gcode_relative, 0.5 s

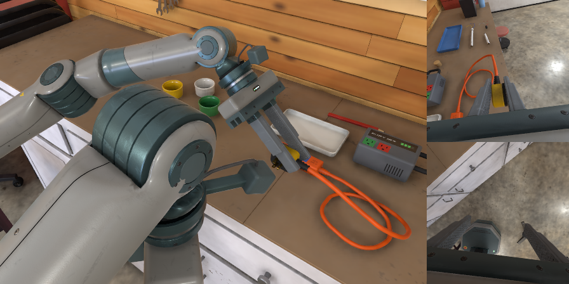R 668 -147 222, 0 0 -100, 0 -100 0, 128. L 894 83 201, 51 -57 -65, -75 -66 0, 29. Camera 688 -334 643, 9 74 -67, 99 -14 -2

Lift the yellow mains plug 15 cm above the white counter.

T2 G91 G1 X0.5 Y0.3 Z0.2 A0.0 B0.0 C0.0 S0.0
